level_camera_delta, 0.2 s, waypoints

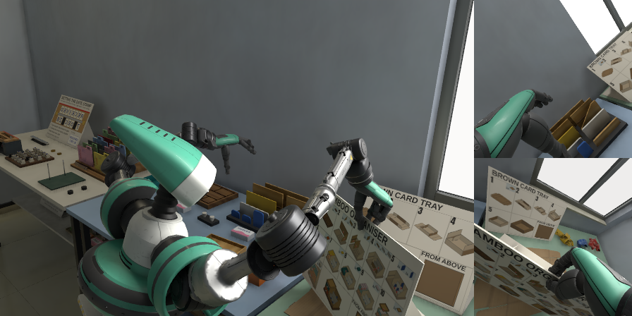R 329 514 961, -14 99 -4, 95 15 26, 0, tips 15 39 124, 23 51 126, 5 52 124, -10 43 56, -22 41 51. L 18 508 1408, 42 87 25, -75 49 -45, 96, tips 15 12 123, 21 -106 124, 4 -106 125, -13 -107 122, -28 -104 102. Base. Camera 1605, 0 33 94, 100 -1 0

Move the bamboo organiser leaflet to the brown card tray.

R504513499500500500500t503519493i498489495m500490494r500500500l500500500 L499500500
